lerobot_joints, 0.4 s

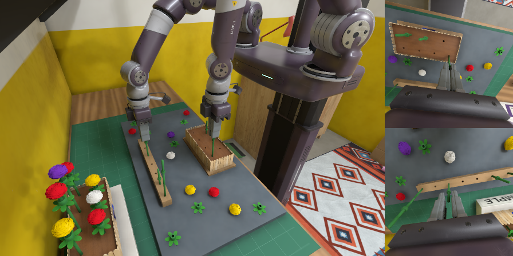R joints -15 62 17 62 -1 39 17, 548 -60 142, 1 0 -100, 2 100 0, 18. L joints -22 31 30 112 1 7 20, 343 74 175, -1 0 -100, 2 100 0, 5. Torso joints 881. Base. Camera 643 526 564, -36 -74 -57, -90 44 0
{"right_j1.pos": -15.0, "right_j2.pos": 61.9, "right_j3.pos": 16.7, "right_j4.pos": 62.0, "right_j5.pos": -0.5, "right_j6.pos": 38.9, "right_j7.pos": 16.5, "right_grip.pos": 19, "left_j1.pos": -22.2, "left_j2.pos": 31.1, "left_j3.pos": 30.0, "left_j4.pos": 111.9, "left_j5.pos": 1.0, "left_j6.pos": 7.1, "left_j7.pos": 20.2, "left_grip.pos": 5, "t1.pos": 880.5, "forward.pos": 0.0, "left.pos": 0.0, "turn_left.pos": 0.0}

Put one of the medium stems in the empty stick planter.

{"right_j1.pos": -15.0, "right_j2.pos": 63.1, "right_j3.pos": 16.9, "right_j4.pos": 61.4, "right_j5.pos": -0.4, "right_j6.pos": 37.8, "right_j7.pos": 16.3, "right_grip.pos": 19, "left_j1.pos": -22.2, "left_j2.pos": 34.8, "left_j3.pos": 31.4, "left_j4.pos": 109.6, "left_j5.pos": 1.4, "left_j6.pos": 4.4, "left_j7.pos": 19.8, "left_grip.pos": 0, "t1.pos": 880.6, "forward.pos": 0.0, "left.pos": 0.0, "turn_left.pos": 0.0}
